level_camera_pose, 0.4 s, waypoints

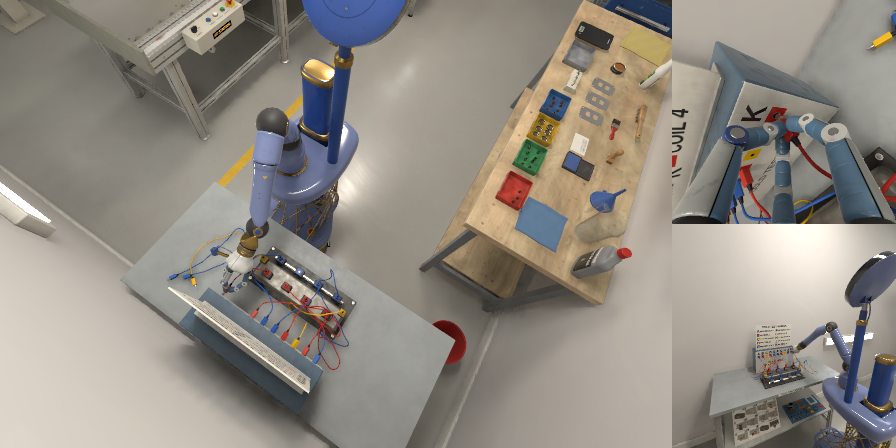R -293 1115 207, -44 60 -66, 35 80 50, 4, tips 0 -5 144, 12 4 145, -12 5 145. Base. Camera 1315, 7 92 38, 100 -7 0
R427779302456560434535580550004t500500500i500500500m500500500 B500500500

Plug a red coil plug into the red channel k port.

R427779302456561434534579550011t500508496i469492479m531491478
